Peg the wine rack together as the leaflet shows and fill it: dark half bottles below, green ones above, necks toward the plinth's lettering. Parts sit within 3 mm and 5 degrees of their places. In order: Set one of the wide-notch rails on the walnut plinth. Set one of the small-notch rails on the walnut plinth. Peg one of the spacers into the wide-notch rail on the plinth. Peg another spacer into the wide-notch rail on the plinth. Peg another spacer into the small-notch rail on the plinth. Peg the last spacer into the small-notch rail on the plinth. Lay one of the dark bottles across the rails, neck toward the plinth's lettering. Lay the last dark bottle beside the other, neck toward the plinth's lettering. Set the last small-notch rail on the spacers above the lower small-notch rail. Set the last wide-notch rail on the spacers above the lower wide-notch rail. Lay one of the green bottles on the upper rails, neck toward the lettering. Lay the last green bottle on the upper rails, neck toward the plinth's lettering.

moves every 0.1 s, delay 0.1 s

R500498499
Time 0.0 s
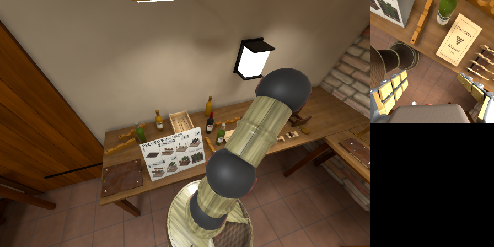C550 R604702372500600500565500576132e559554319

R500494500
R500487501
R499482509500499500500
R499480520500497499500
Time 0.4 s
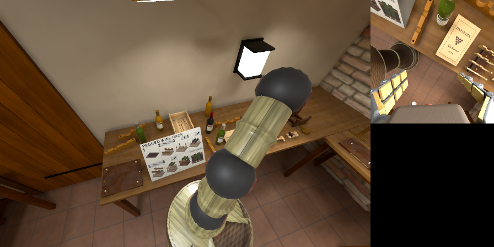C550 R604699372500600500565500576132e559554318

R500485534500493498500
R500491546500489498475
R500499555499486498500
R500504561499483496460
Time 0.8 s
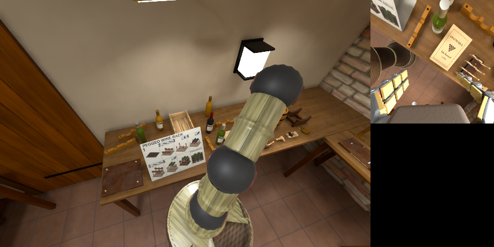C550 R605694388503600500555499583127e558554323

R499511562500481496460
R499514561501480496460
R499519558501481496460
R498523557501481496460
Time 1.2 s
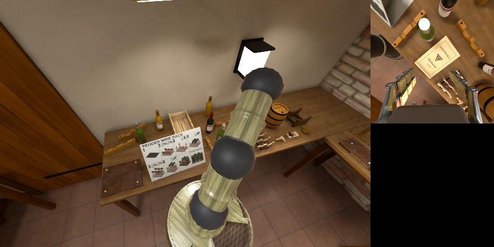C550 R604699413508600499531498595092e558565338

R498527556500480496460
R498528556501480495460
R498529556501481495500
R497528556501481496500
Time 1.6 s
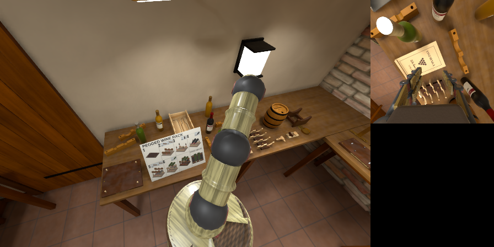C550 R603711437514599501504499600055e558581355

R497528555501481496500
R497529553501481496500
R497530546501484496500
R498530537501488497500
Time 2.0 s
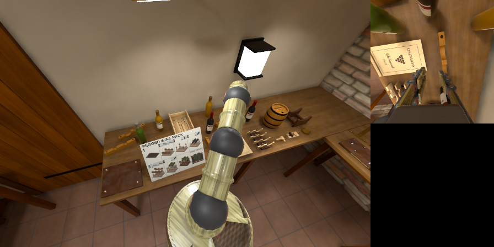C550 R601723460518598504477501597038e557602368

R499529526502492498500
R500527515502496499500
R500522506
R501516500
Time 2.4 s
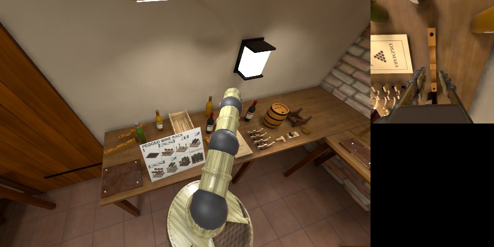C550 R601736470520598506468501595038e556621375

R500509498
hold
R500499498
hold
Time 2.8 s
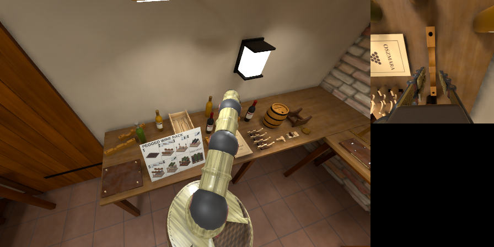C550 R601740470520598507468500595038e556625376

hold
hold
R500497498
R500496497
R500495497
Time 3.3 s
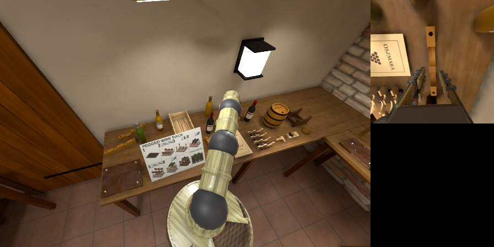C550 R601740470520598507468500595038e556625376

hold
hold
hold
R500499498
R501504498500499500500
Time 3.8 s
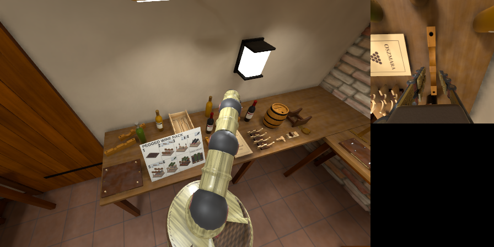C550 R601739470520598507468500595038e557625376

R501511499
R501518499
R500522499
R500523498
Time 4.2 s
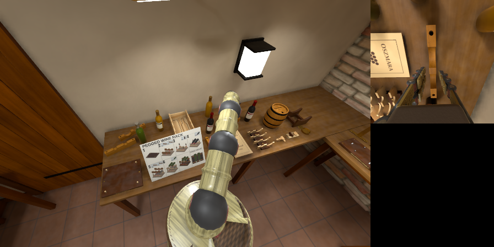C550 R601744471520598507467500595038e557629377

R500520498501500500462
R500513498
R500506498
R500501498
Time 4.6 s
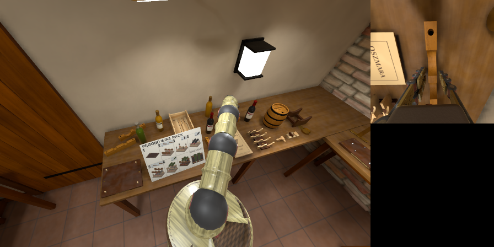C550 R601753470520598507468500595038e557636377

hold
hold
hold
hold
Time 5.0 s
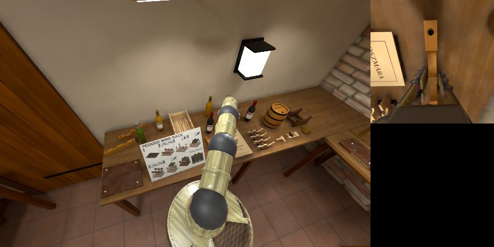C550 R601754470520598507467500595024e557637377

hold
hold
hold
R499490498
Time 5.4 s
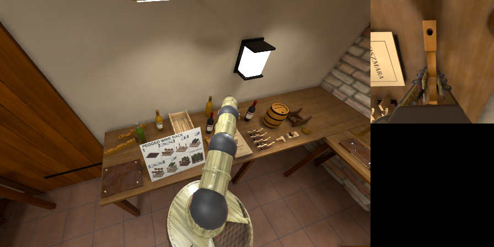C550 R601754470520598507467500595022e557637377

R499481498
R500468499
R499459498
R498448497
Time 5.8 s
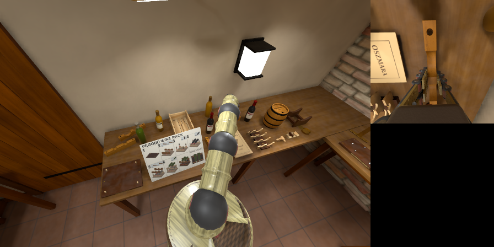C550 R601748470520598507467500595022e557631376

R496440498
R493432498
R489428498
R483426498
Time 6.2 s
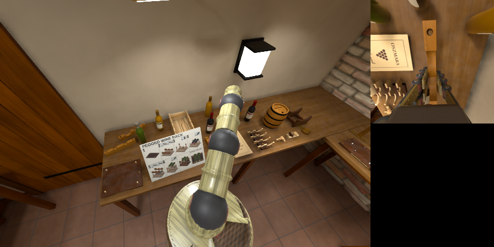C550 R599726470520598508467499595022e555613374

R476428497
R466433495
R457440493
R446452490499501500500
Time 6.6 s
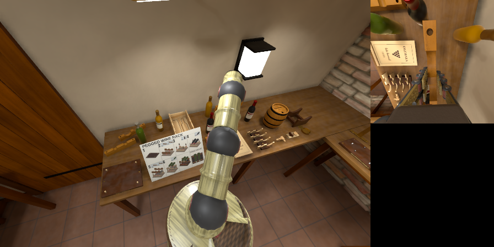C550 R590697469520598508467499595022e549593368

R438464487
R432478483
R430488481
R429496479
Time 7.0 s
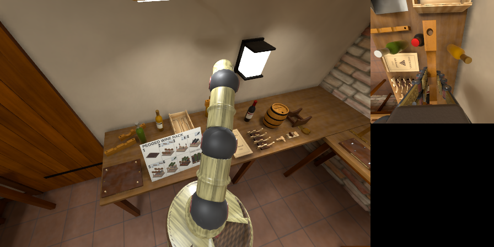C550 R566682465520598507468500595022e536578362

R430501477
R431505475
R431507474
R431508473
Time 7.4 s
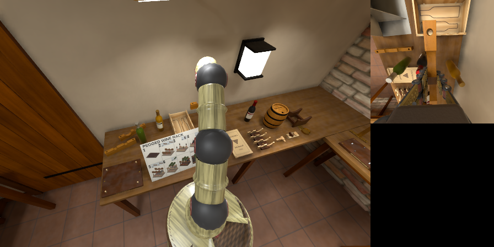C550 R538683456521598507468500595022e523570356

R432509472
R433510471
R434511470
R435511469
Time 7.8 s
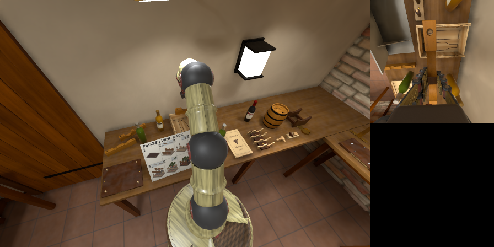C550 R510688445520598507468500595022e510567351

R435512468499501500500
R435512467
R435513467
R436514466
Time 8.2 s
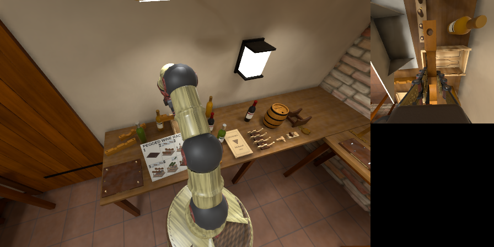C550 R483693433521598506469500595022e498567346

R437514466
R437515466
R437515465
R438516464
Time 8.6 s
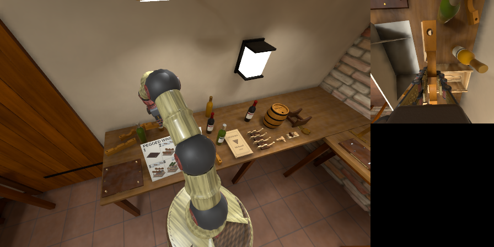C550 R457700420521598506469501595022e484569342

R439517463
R440518463
R440518463500501501500
R442520461
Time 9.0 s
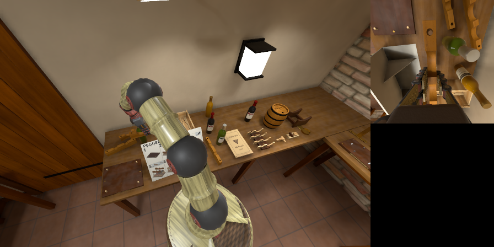C550 R432708405521598506469501595022e471575337

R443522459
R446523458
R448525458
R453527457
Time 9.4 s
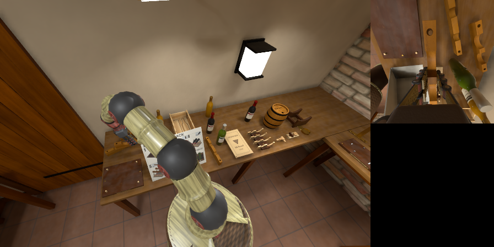C550 R408717389521598506470501595022e456583331

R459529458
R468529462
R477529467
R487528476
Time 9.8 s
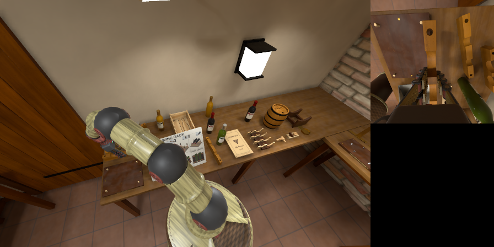C550 R391729372521598506470500595022e445593324

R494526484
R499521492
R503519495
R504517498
